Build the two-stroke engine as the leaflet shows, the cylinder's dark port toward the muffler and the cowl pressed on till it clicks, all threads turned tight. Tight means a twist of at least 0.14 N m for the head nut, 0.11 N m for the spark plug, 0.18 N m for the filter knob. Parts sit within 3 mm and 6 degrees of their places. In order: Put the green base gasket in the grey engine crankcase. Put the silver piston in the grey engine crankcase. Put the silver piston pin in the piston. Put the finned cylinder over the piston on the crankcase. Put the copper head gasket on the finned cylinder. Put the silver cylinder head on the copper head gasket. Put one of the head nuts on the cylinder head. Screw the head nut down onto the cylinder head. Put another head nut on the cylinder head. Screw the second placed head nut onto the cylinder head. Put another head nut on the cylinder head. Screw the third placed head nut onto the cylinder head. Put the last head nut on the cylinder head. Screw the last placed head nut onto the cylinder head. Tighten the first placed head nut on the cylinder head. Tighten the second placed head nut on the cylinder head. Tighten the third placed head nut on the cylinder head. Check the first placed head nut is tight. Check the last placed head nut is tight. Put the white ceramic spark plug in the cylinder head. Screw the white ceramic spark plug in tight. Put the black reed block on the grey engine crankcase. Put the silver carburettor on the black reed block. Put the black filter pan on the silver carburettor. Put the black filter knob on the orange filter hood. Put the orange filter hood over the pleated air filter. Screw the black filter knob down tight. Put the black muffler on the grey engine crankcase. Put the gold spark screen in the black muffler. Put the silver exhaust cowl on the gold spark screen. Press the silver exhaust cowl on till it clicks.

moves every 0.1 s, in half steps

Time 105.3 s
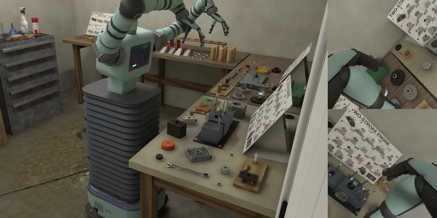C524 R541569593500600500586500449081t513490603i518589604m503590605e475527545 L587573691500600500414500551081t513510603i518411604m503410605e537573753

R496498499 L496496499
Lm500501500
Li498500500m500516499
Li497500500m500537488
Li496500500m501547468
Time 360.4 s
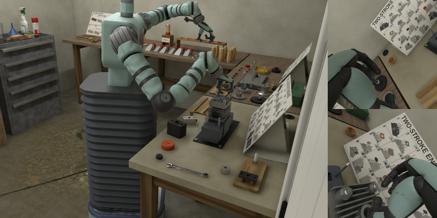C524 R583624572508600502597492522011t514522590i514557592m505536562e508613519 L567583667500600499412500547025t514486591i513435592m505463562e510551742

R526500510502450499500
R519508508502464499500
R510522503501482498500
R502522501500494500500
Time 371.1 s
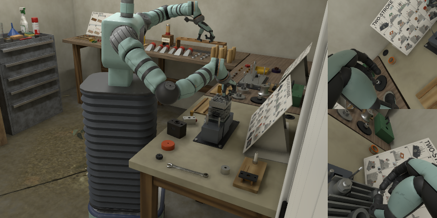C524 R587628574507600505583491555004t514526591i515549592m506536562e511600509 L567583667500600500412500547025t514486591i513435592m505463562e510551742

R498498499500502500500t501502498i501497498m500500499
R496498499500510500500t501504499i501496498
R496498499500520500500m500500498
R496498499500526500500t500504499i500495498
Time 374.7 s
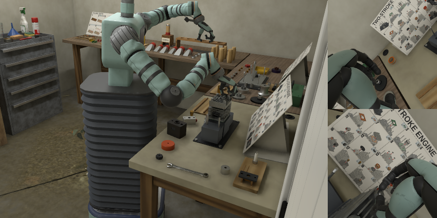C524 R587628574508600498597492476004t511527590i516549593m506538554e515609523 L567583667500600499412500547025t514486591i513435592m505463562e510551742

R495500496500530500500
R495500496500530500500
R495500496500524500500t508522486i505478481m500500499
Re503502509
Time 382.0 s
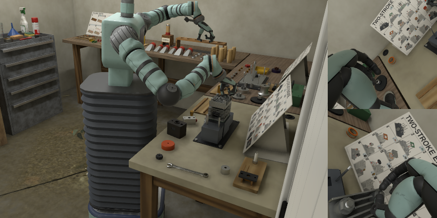C524 R586628575508600502598491518002t513528590i515549592m506536557e513603513 L567583667500600499412500547025t514486591i513435592m505463562e510551742

R497500495500498500500
Rt504515492i503484490
hold
Rt504516491i503483489m500500499
hold
Rt504517490i503482488
hold
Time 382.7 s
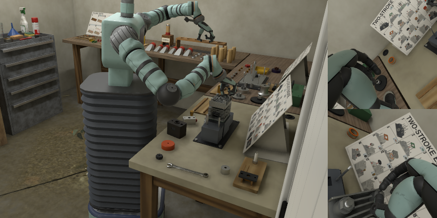C524 R586628574508600502598491519003t514528590i515549592m506537555e513603513 L567583667500600499412500547025t514486591i513435592m505463562e510551742

R497500495500498500500t505518489i504482487m500500499
hold
Rt504519488i504481486
Rt504520487i504480485
hold
R497500495500502500500t505521486i505479484m500500499
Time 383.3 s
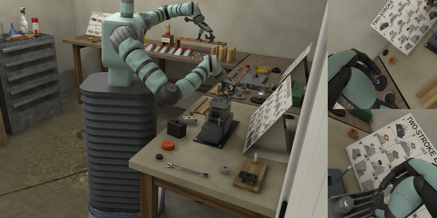C524 R586628574508600502598492520002t514528590i516549592m506537554e513603513 L567583667500600499412500547025t514486591i513435592m505463562e510551742

R497500495500512500500
R497500495500520500500
R497500495498524499500t506522485i505478483
R497500495500522500500
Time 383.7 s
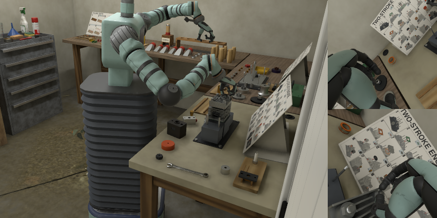C524 R586628575508600501599492506002t513528590i516549592m506537553e513604515 L567583667500600499412500547025t514486591i513435592m505463562e510551742

R497500495501514498500
hold
hold
hold
R496500493500512500500
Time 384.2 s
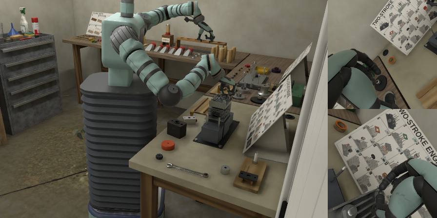C524 R586628575509600501600491503002t512529590i516549592m506537553e514605517 L567583667500600499412500547025t514486591i513435592m505463562e510551741

R496500493500522500500
R495500494500524500500
R496500493500522500500e509504517
R496500493500514500500
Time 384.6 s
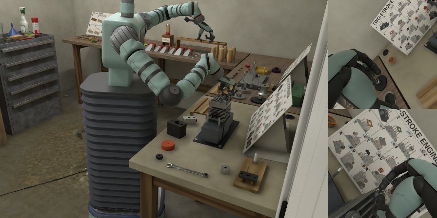C524 R586628575509600499599491487002t511529590i516549593m506537553e515607520 L567583667500600499412500547025t514486591i513435592m505463562e510551741

hold
hold
hold
R497500491500498500500
R495500488500496500500
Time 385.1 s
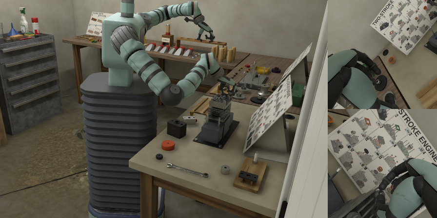C524 R586628575509600499599491487002t511529590i516549593m506537553e515607520 L567583667500600499412500547025t514486591i513435592m505463562e510551741

R495500488500498500500t510522484
hold
hold
R497500489500500500500t507518489i503482488
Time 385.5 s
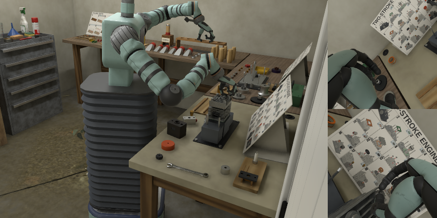C524 R586628575509600499599491489002t513529590i516549593m506537553e515606519 L567583667500600499412500547025t514486591i513435592m505463562e510551741

R497500491500498500500t502507497i501493497
R496500493500496500500t499500500i500501500
R496500493500496500500t499498500
R497500495500496500500t498497500i499502500
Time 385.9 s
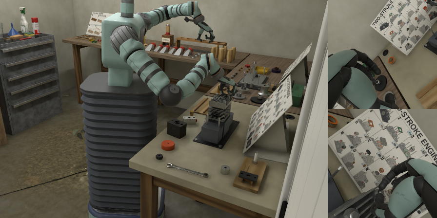C524 R586628574509600499599491492003t513528590i516551593m506537553e515606518 L567583667500600499412500547025t514486591i513435592m505463562e510551741

Rt499496500i500502500
R498498499500498500500t499494500i499506499m500500501
Rt501496500i499507499m500499505
Ri499504499m500500505
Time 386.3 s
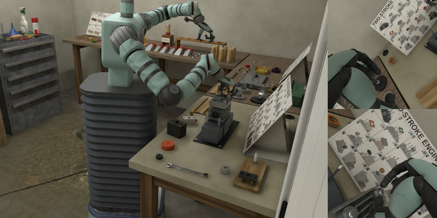C524 R586628574509600500599491493011t512523590i515556592m506537555e514606518 L567583667500600499412500547025t514486591i513435592m505463562e510551741

Rt502499500i499501499m500500505
R497494497500498500500t501500500i499499500m499500505
R495480494500490500500t501500500
R494470492500478500500i500499500
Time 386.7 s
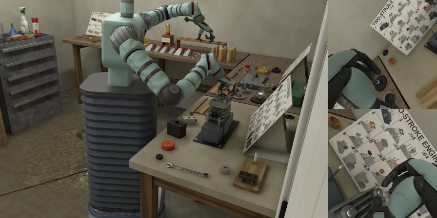C524 R586627573509600500600491497012t514522590i514557592m505537561e514605517 L567583667500600499412500547025t514486591i513435592m505463562e510551741

R491476487500462500500m500500501
R489488482500450500500
R489494480502444501500
R490496478502442501500
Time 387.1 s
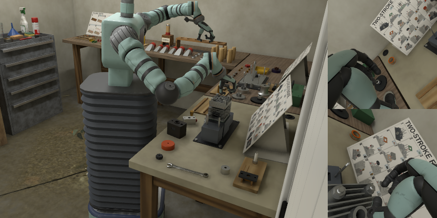C524 R584624570508600502595492531012t514522590i514556592m505536562e510599508 L567583667500600499412500547025t514486591i513435592m505463562e510551742

R490496478502442499500
R489496480502444499500
R489496482500444500500
R489498482500444500500
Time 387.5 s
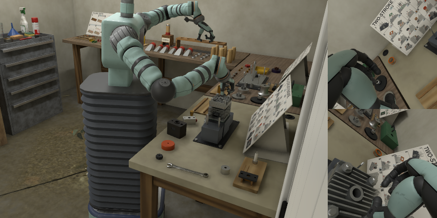C524 R582623566507600506572491568012t514522590i514556592m505536562e507595502 L567583667500600500412500547025t514486591i513435592m505463562e510551742

R491500483502444501500e506496502
R491500483500442500500e512500510
R491498483500442500500e519496512
R491498483500444500500e524494516
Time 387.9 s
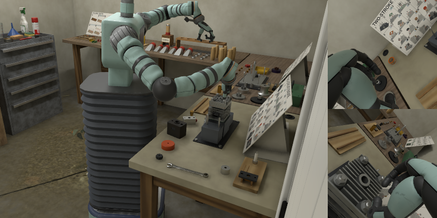C524 R580624562504600509536491593012t514522590i514556592m505536562e509593503 L567583667500600500412500547025t514486591i513435592m505463562e510551742

R490500484500450500500
R491502489499456502500
R494516492499472502500
R495524494498488499500
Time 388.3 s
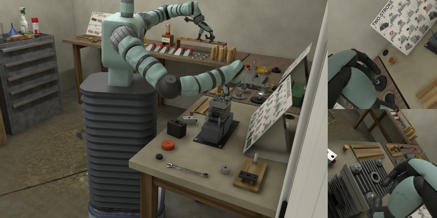C524 R579626559500600510505490599012t514522590i514556592m505536562e513593506 L567583667500600500412500547025t514486591i513435592m505463562e510551742

R496516499
hold
hold
R498496499500500500500
hold
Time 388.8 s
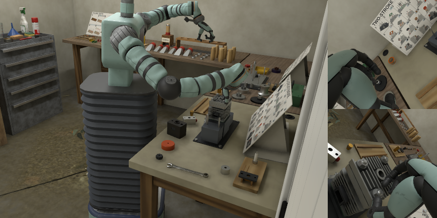C524 R579628559501600509504491600012t514522590i514556592m505536562e513594507 L567583667500600500412500547025t514486591i513435592m505463562e510551742

R498498499500502500500t500502500i500497500
R498498499500512500500t500505500i500495500
R496496499500524500500
R496496499500528500500i500495500
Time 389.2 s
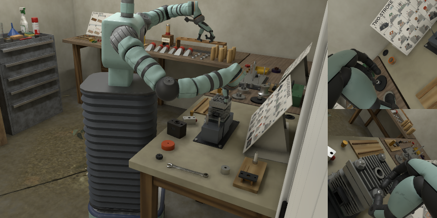C524 R579628559501600509516491598006t514526590i515552592m505536562e511594505 L567583667500600499412500547025t514486591i513435592m505463562e510551742

R496498499500528500500i501495500
R498498499500528500500i501495500
R498498499500528500500t500502500i500499500
R498498499501518498500t501502499i501496498
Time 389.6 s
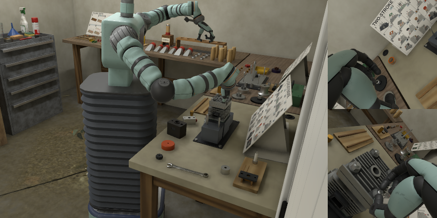C524 R579628559503600508536492593003t514527591i515549592m505536562e507595502 L567583667500600499412500547025t514486591i513435592m505463562e510551742

R496498499501506498500t501507496i501491495m500500498
Rt501505497i501492496
Rt502507496i502490495m500500497
Rt501508496
Rt501509496i502490495m500500498
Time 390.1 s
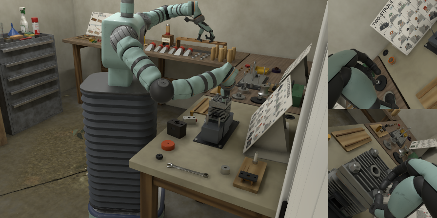C524 R579628559504600508537491593003t515527590i516549592m505537559e506595502 L567583667500600499412500547025t514486591i513435592m505463562e510551742

Rt501510496i502489494m500500498
hold
Rt502511495i501488493
hold
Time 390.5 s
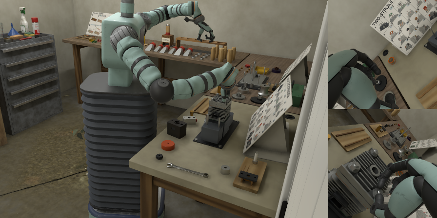C524 R579628559504600508537491593002t514528590i519548592m505537557e506595502 L567583667500600500412500547025t514486591i513435592m505463562e510551742

Rt503512493i499488492m500500499
hold
Rt503513492i503486491
hold
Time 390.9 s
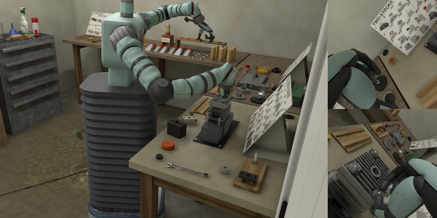C524 R578628559504600508537491593003t514527591i515548592m505537556e506595502 L567583667500600499412500547025t514486591i513435592m505463562e510551742

Rt503515492i503485491
hold
Rt503516491i503484489m500501499
R499500498
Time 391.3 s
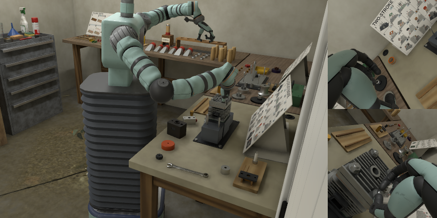C524 R578628559504600508537491593003t515527591i516548592m505537556e506595502 L567583667500600499412500547025t514486591i513435592m505463562e510551742

Rt503517490i503483488
hold
Rt503518489m500500499
Ri504482487
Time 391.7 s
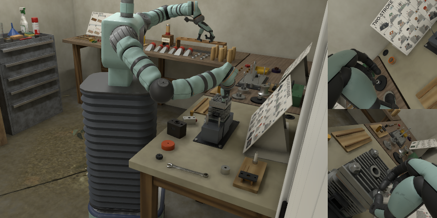C524 R578628559504600508537491593003t514527591i516548592m505538555e506595502 L567583667500600499412500547025t514486591i513435592m505463562e510551741

Rt503519488
R499500498500502500500i504481486m500500499
R499500498500514500500t504520487
R499500498502526501500
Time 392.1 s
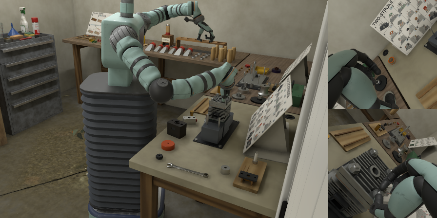C524 R578628559504600508541491591003t514527591i515549592m505538554e505595501 L567583667500600499412500547025t514486591i513435592m505463562e510551741

R499500498502532501500t504521486i505480484
R499500498500532500500
R499500498500530500500
R499500498500530500500t504522485i505478483m500500499
